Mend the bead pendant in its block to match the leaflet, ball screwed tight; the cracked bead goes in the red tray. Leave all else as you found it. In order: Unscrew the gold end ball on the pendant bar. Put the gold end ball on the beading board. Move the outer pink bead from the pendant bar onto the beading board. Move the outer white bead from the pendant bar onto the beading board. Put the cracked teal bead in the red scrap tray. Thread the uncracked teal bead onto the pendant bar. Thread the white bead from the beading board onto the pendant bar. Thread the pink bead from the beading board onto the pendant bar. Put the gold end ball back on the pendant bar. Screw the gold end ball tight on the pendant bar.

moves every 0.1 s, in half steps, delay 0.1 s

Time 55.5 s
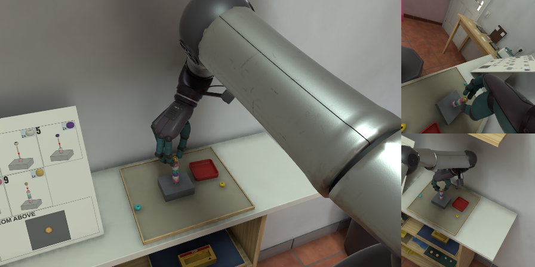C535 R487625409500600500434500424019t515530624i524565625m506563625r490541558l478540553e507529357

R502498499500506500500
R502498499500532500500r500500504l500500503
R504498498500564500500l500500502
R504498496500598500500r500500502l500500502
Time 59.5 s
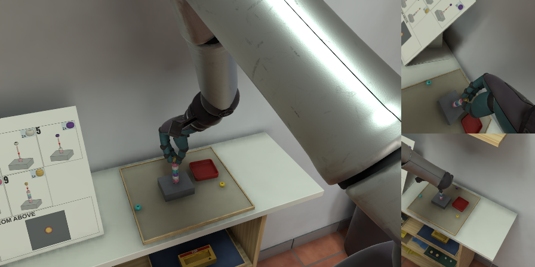C535 R488624408500600501417500555005t515536624i524555626m505556625r490543556l478541551e500504340

R505498502498374501500
R504498500498374501500
R504498500500374500500
R503498501500376500500
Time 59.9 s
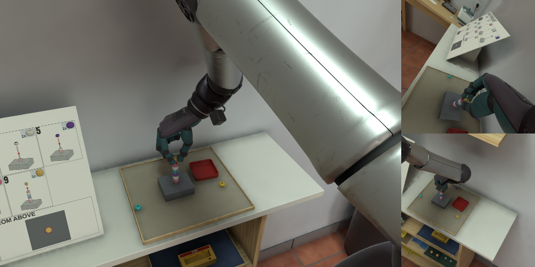C535 R488624408500600500402500482005t515536624i524555626m505556625r490543556l478541551e506514350

R503498501500392500500t500505498i499496499m500498499
R502498499498420501500t500499500i500499500m500499500
R502498499498452501500t500498500i500502500m500502500
Rt500496500i500504499m500504500
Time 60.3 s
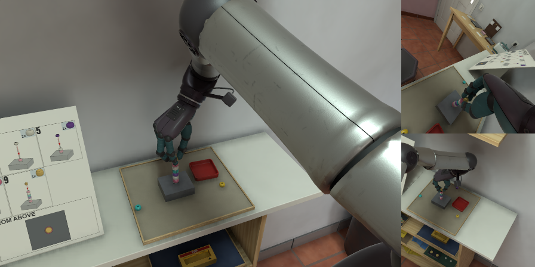C535 R488624409500600500430500429007t515534624i524556626m505556625r490543556l478541551e507526356

R502498499500492500500t500493500i501511499m500508500r500499502l500499502
Ri499511499m501509500r500497503l500499504
Rt500497500i499506500m501505500r500498506l500499503
Ri499500500r500499504l501499505
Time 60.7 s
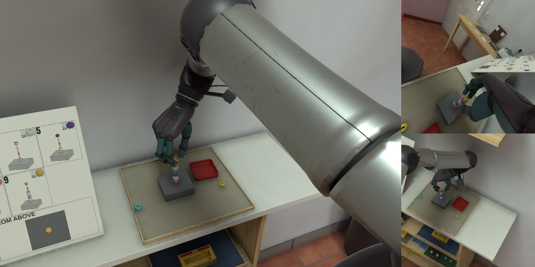C535 R488624409500600500434500425022t515528624i524566625m506565625r490541559l478540554e507528357

R501500497500518500500t500501500m500499500
R501500497500548500500r500500502l501499504
R503498496500582500500r500500502l500500502
R504496498500610500500r500500502
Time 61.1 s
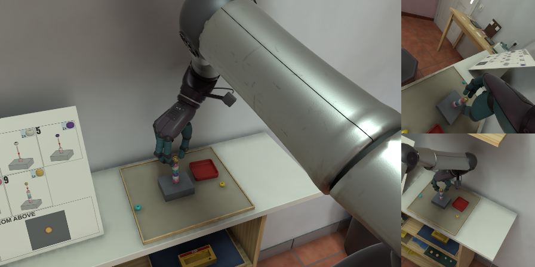C535 R488625409500600500423500436021t515529624i524565625m506565625r490540563l479539558e507526356

R504496498500626500500r500500502l500500501
R503498496500632500500r500500502
R502500495500634500500
R503500496500634500500
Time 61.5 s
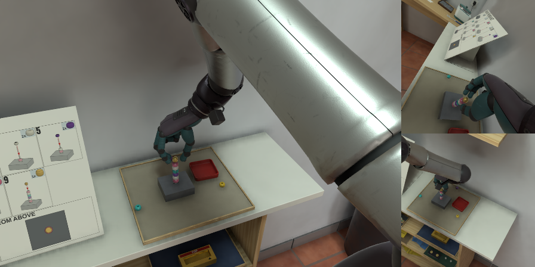C535 R488624409500600500400500505021t515529624i524565625m506565625r490540565l479539560e506514350

R503498496500636500500
R502498495502636499500
R502498495502636499500e444474423
R499500494501634497500
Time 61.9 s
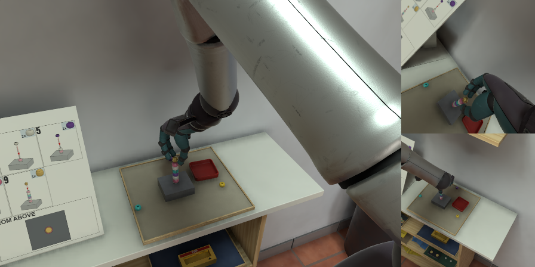C535 R488624409499600500436500576021t515529624i524565625m506565625r490540566l479539560e501503339

R498500496499634498500
R496500497500634500500
R496500497500634500500e453528463
R496498497502636499500
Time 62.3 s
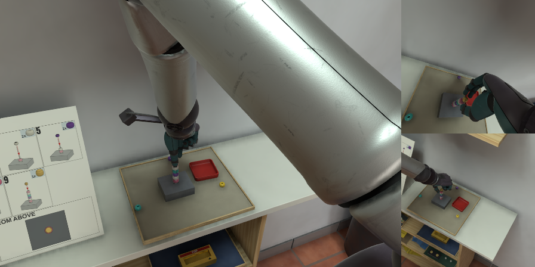C535 R488624408499600500511500599021t515529624i524565625m506565625r490540566l479539560e491502328

R496498500499628498500t500505500i500495500m500495500
R496500502499614498500e482554522
R498500501499586498500i500495500m500495500
R500498500500548500500t500504500i500495500m500495500
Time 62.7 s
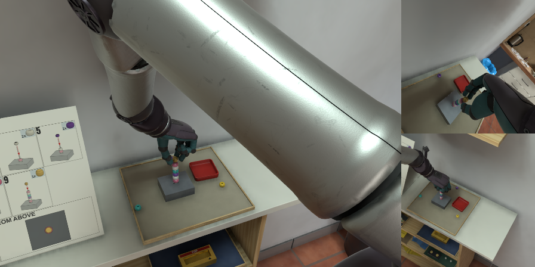C535 R487624408500600500576500566013t515533624i524560625m506561625r490540566l479539560e486509326

R500498500500520500500t500504500i500495500m500495500
Ri500497500m500495500
Rt500501499m500499499
Rt500506498i499497498m500498498r500500499l500500499
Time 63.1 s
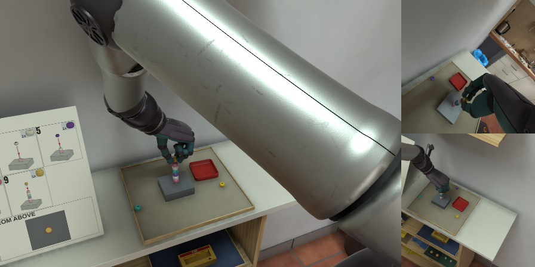C535 R487624408500600500584500554007t515535625i524558626m506557626r490540566l479539560e485513328

R500500500500482500500t500508497i499495498m500497498r500500497l501500497
R499498498500454500500
R501498497500422500500t501507498r500500497
R503498496500398500500m500496498r500500497l501500497
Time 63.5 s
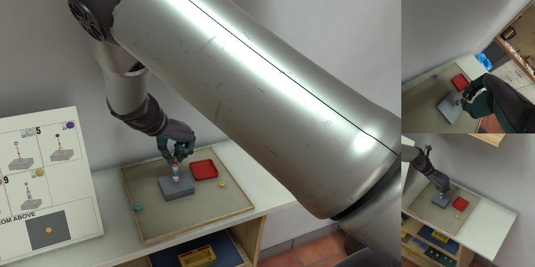C535 R487625409500600500575500566006t515536624i524557625m506557625r490540563l479539557e485511328

R503498496501384502500t501507498
R503498496501376502500t501508498m500495498r500500497
R502498499501374502500t501510497i499495498r500500497l500500498
R502498499501374502500i499494498l500500498e546482544
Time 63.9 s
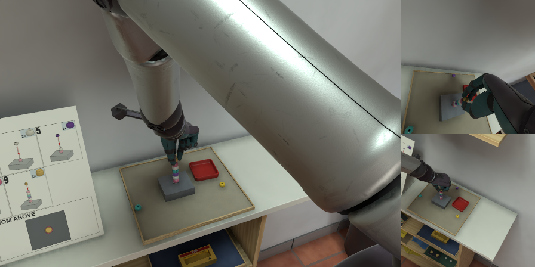C535 R488624408500600500515500599006t516536624i524557625m507557625r491540560l480539554e488504325

R504498498501376502500r499501498
R503498496499376503500l500501499e562500570
R503498496499374503500l500501499
R504498498498374501500
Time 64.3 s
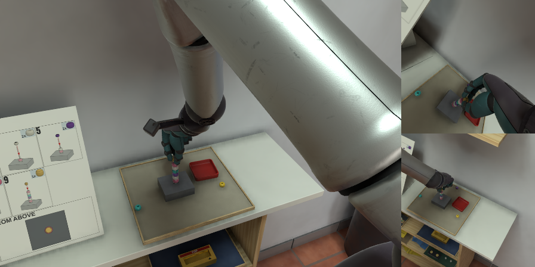C535 R488624408501600501443500582005t516536624i524556625m507556625r490541558l479540552e497502334

R504498498498374501500i498496499m499495498r500501499l500501499
R504498498498374501500
R504498498498374501500
R502498499498376501500i499495498m500496498r500502499l500501499
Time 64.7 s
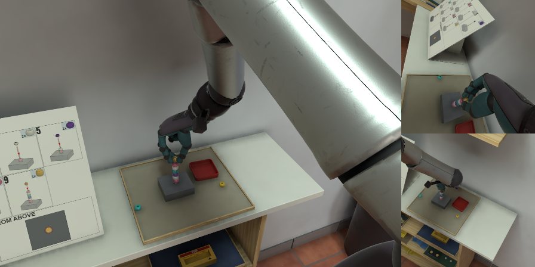C535 R488624409500600501402500520005t516536624i523557626m506556625r490541557l478541552e505507346

R502498499498376501500
R502500499498376501500
R501500497498390501500t500505498i500497499m500498499r500499500
R501498497498420501500t499500500i500500501m499500500l500499501
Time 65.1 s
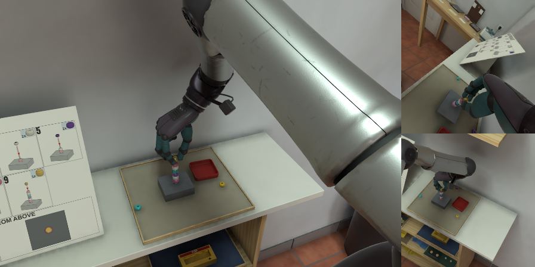C535 R488624409500600501415500447005t516536624i524557625m506556625r490543556l478542551e508520354

R501498497500452500500t500498500i500502500m500502500
R501498497500478500500t500496500i500505500m500505500
Rt500494500i500508499m501509500r500499502l501500501
Rt499494500m501508500r500499504l501499504
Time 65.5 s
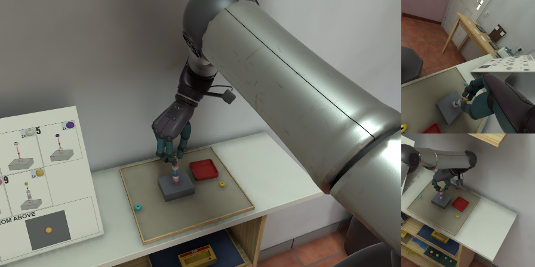C535 R488624409500600500434500425012t516532624i524560625m506559625r490542556l478541552e508527357

R502500499t499497500i500504500m501505500l501499503
Rm500501500r500499506l501498503
Rt500501500l500499504
R502498499500506500500r500500504
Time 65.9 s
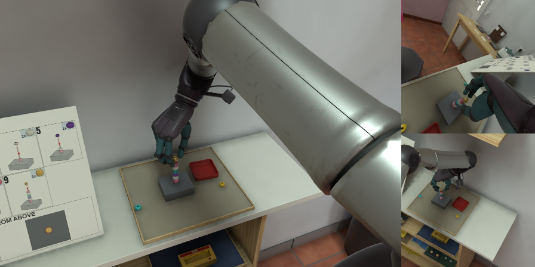C535 R488624409500600500434500425022t515528624i524565625m506565625r490540562l479539555e508528357

R502498499500532500500r500500502
R504498498500564500500r500500502l501500502
R503498496500598500500
R503498496500618500500
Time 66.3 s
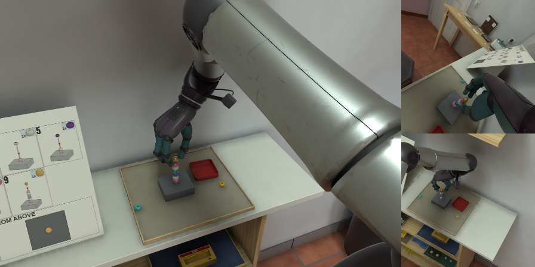C535 R488625409500600500418500442021t515529624i524565625m506565625r490540565l479539559e508524356

R503498496500630500500
R504498496500634500500
R503498496500634500500
R503498496500634500500
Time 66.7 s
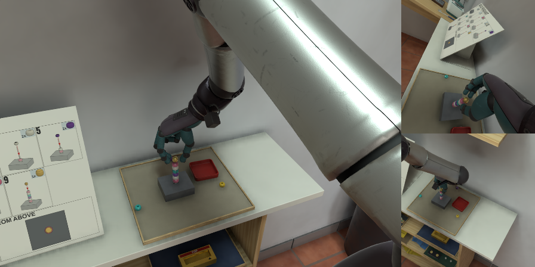C535 R488624409500600500401500516021t515529624i524565625m506565625r490540566l479539560e507511349

R500498496502634499500
R502498495502636499500e447468426
R499500494502636499500
R500500496499636498500
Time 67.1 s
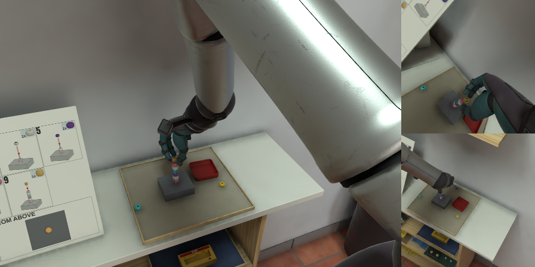C535 R488624408499600500444500583021t515529624i524565625m506565625r490540566l479539560e501502338

R498498496499634498500
R498498496500634500500e439526445
R496498497502634499500
R496500500502632499500t500504500i500495500m500496500
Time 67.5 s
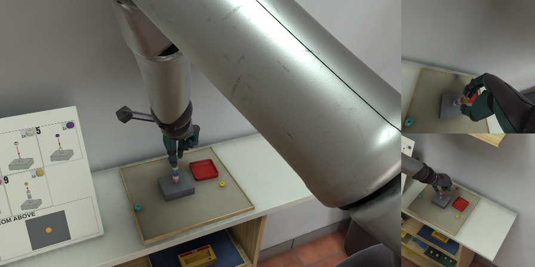C535 R488624408499600499521501598021t515529624i524565625m506565625r490540566l479539560e490503327

R496500502499622498500
R496500502499604498500t500504500i500495500m500496500
R498498501499568498500t500504500i500495500m500496500
Rt500504500i500495500m500496500
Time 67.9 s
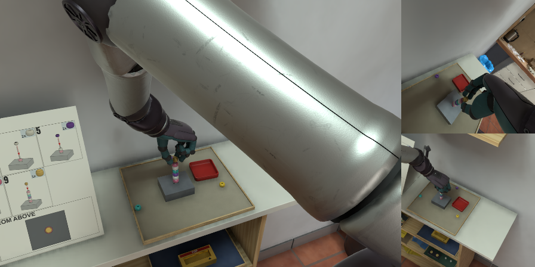C535 R487625408500600500580500561012t515533624i524560625m506561625r490540566l479539560e485511326

Rt500504500i500496500m500496500
Rt500502500i500500499m500496500
Rt500502499i499497499m500499500
Rt500507497i499494498m500498498r500500499l500500499
Rt500508497r500500497l500500497
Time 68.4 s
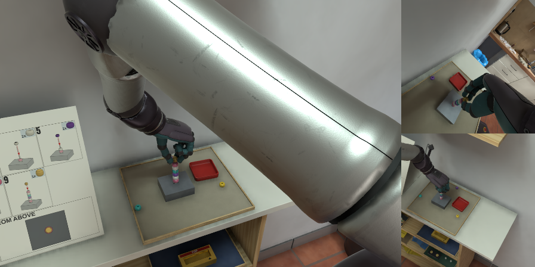C535 R487624408500600500584500554008t515535625i524559626m506557626r490540566l479539560e484514327

R501500502i499494498m500497498l501500497
Rr500500497
Rt501506498r500500497l501501497
R503498501
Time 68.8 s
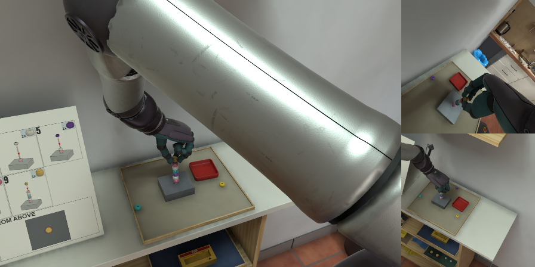C535 R487625409500600500584500554006t515536624i524557625m506558625r490540563l479539557e484514328

Rr500500497
Rr500500497l500500498
hold
R502498499501484502500
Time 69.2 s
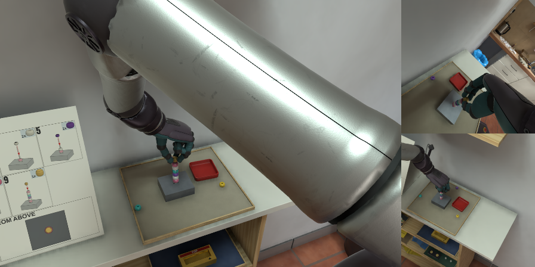C535 R487625409500600500584500554006t515536624i524556625m506557625r491540559l479540553e484514328

R501498497501452502500i499496499r499501499l500501499
R503498496500418500500
R503498496500390500500
R503498496500374500500t502508498m500497499r500501499l500501499
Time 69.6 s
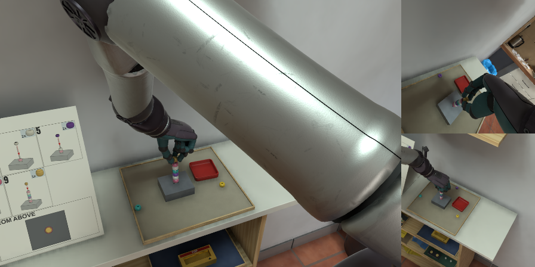C535 R487625409500600500563500577006t515536624i524556625m506557624r490541558l479541552e485510325

R503498496500368500500t502509497i498495498m500496498
R503498496501366502500t502510497r500501499e551468539
R505500497501366502500r500501499
R505500497499364503500e577486578
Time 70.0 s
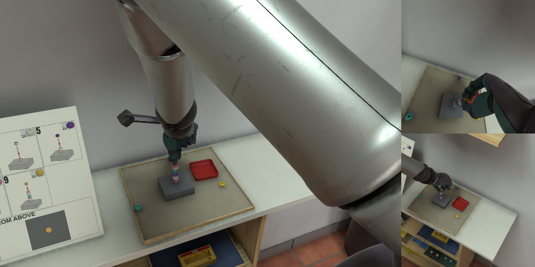C535 R487624408501600500489500599005t515536624i524556625m506557624r490542557l478541551e490503327

R506500499499364503500r500501499
R506498499499366503500
R506498499499366503500
R506498499498366501500
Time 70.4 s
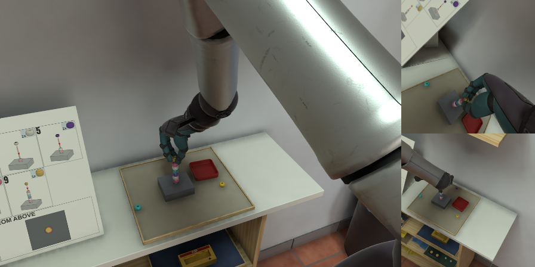C535 R488624408500600501420500560005t516536624i524556625m506557624r490543556l478541551e503502340

R504500500498366501500
R505500502500366500500
R503500501500366500500
R503498501500372500500
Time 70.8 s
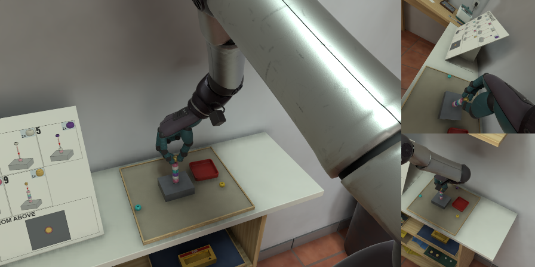C535 R488624409500600501401500483005t516536624i524556625m506557624r490543556l478541551e509511351

R501500502497386499500
R501500502497416499500
R502500499497452499500
hold
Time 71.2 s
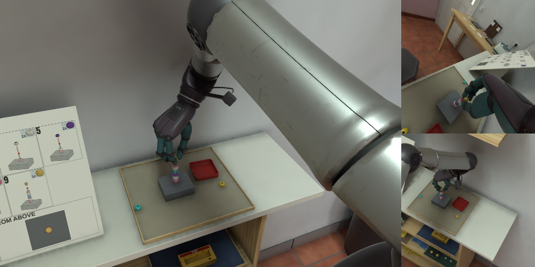C535 R488624409500600500431500428005t516536624i524557625m506557624r490543556l478541551e509525357

hold
Rt500508498i499495499m500497499
Rt500506499i500496499
Rt500506498m500498499
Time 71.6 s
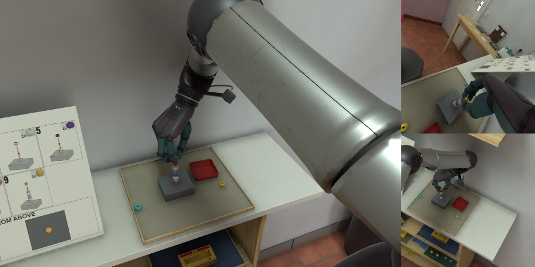C535 R488624409500600500434500425005t515536624i524557626m506557624r490543556l478541551e509527358

hold
Rt501507498i499497499
R501498497
hold
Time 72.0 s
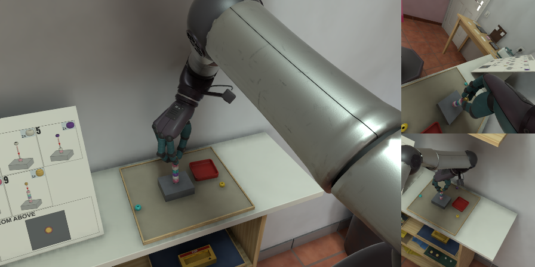C535 R488624409500600500434500425005t515536624i524556626m506558624r490543556l478541551e509527358

hold
R501494497t501506498
R501490497i499498499r500500501l500500501
R501486497t501505499m500498500
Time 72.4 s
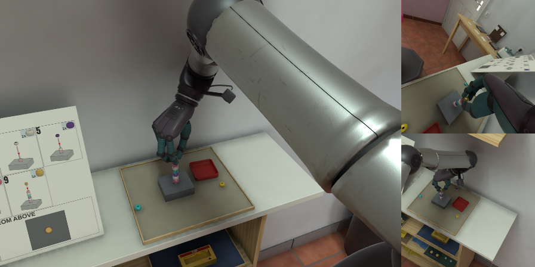C535 R488624409500600500434500425006t515536624i524556626m506558624r490543556l478541551e509527358

R501486497r500500502
R502490499t501504499l501499501
hold
Rr500499501l501499501
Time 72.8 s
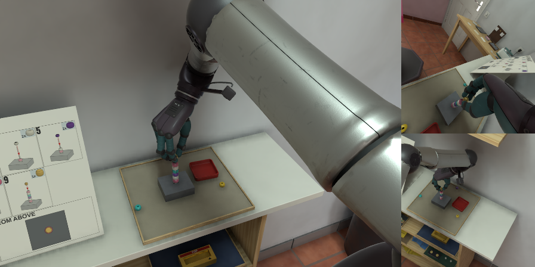C535 R488622409500600500434500425006t516536624i524557626m506558625r490542558l478541552e509526357

Rt500504499l500500501
hold
R503498496
R505494484501504502500
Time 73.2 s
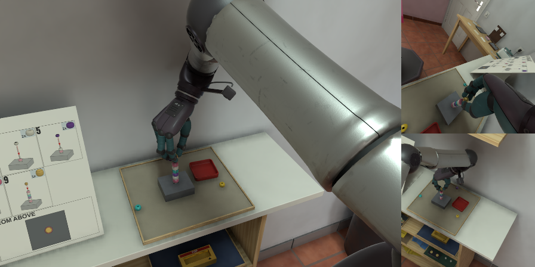C535 R488622409500600500434500425006t515536624i524557626m506558625r490541559l478541554e509526357

R506494468501508502500
R511526445500516500500r500500501
R513564431500520500500
R515598423500524500500
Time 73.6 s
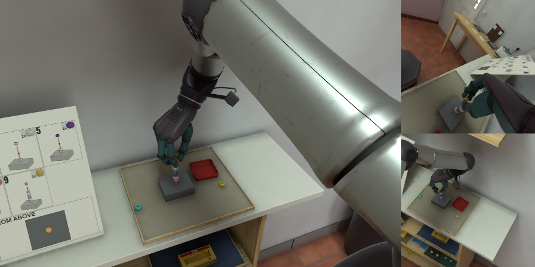C535 R489624403500600500430500429006t515536624i524557626m506558625r490541559l478541554e508521355

R515606428500524500500
R513598449500518500500
R506582472500512500500t500506498r500500499
R502556490m500497498l500500499
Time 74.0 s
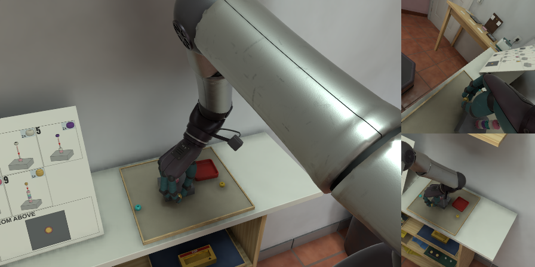C535 R491642392500600500421500439006t515536624i524557626m506558625r490541560l478541554e505524354

R501534497t500504499i500498500m500498499
R502516499t500501500i500499500m500499500l501500500
R502508499t500498500i500501500m500501500r500500501l500500501
R502502499t500496500i500503499m500503500
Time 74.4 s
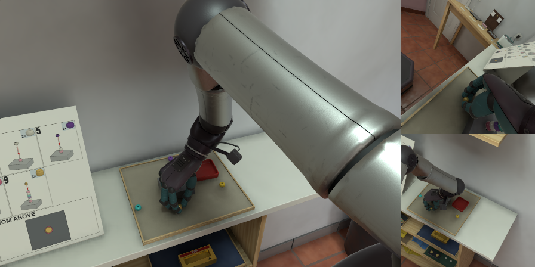C535 R491648391500600500420499440007t515535624i524557626m506558625r490541559l479541553e505529356

Rt500495500i500506500m500505500
Rt500490500i500511500m500510500r500500502l501499502
Rt500489500m500507500r500498503l501498503
Rt500490500i499507500m500504500r500498503
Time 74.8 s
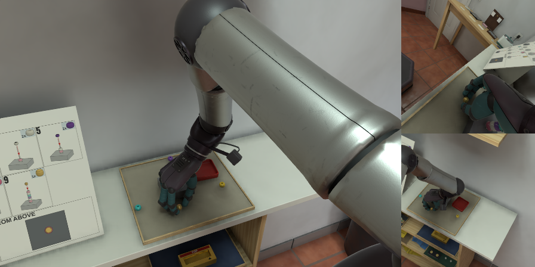C535 R491648391500600500420499440020t515530624i524564625m506565625r490541561l479540555e505529356

R502496499i499504500r500499503l500499502
R503470501500502500500l500500502
R502440508500506500500t500503500i500499500m500499500r500501503l500500503
R503410523495518503500t500509499i500496499m500497499r500501500l500501500
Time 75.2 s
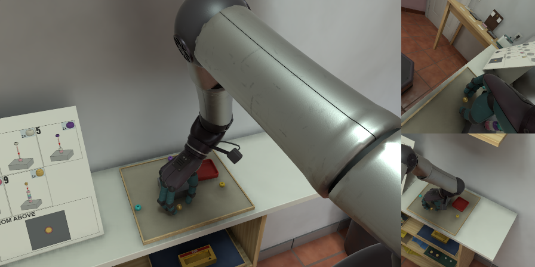C535 R491646392500600500420500440031t515522624i523570625m506567625r490540564l479539558e505528356

R503400537490532503500t500504500i500497500m500499500r500500502l500500501
R504424540488536504500t500502500i500499500m500499500r499500500
R505458533488532504500t500497501i500502501m500501501r500500501
R504486518t500502500i500499500m500499500
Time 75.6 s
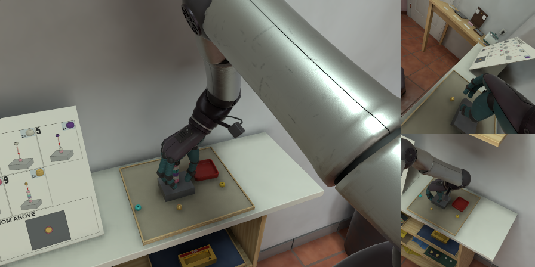C535 R492631397498600495411496455023t515528624i523567625m506566625r490540566l478539559e508519354

R502496508496510502500t500499500i501500500m500501500
Ri500499500
hold
hold
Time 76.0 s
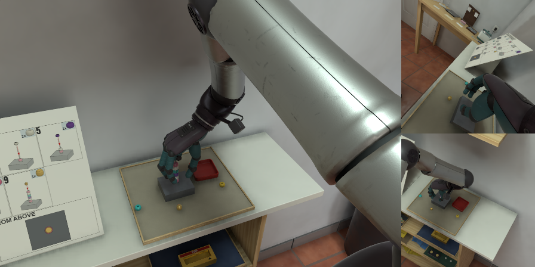C535 R492631399496600493408494461025t515527624i524567625m506566625r490540566l478539559e510519355

hold
Rt500496501i500506501m500497498
Rt500486503i498519503m499484486
Rt500472502i497531501m499479470
Rt500469499i495530497m500482459
Ri495520495m501492465
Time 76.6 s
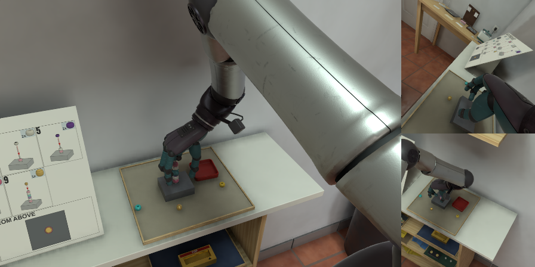C535 R492631399496600493408494461041t515513627i522586629m505551610r490540566l478539559e510519355

Rt500487497i495509497m501498483
Rm500499494
Rt500496499m500500497
hold
